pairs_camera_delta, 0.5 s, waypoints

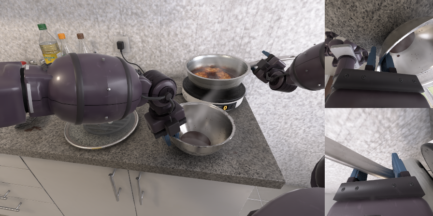R 420 -202 738, -4 -63 78, -53 67 52, 61. L 23 84 498, 20 75 64, 87 -44 24, 16. Camera 1342, 0 -82 -58

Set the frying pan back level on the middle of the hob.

R: position x=-1 y=-3 z=-3 rotation rx=+0.0 ry=-2.3 rz=+3.3 grip=-8 | L: position x=-1 y=+0 z=-1 rotation rx=+0.3 ry=+0.2 rz=-0.2 grip=+32
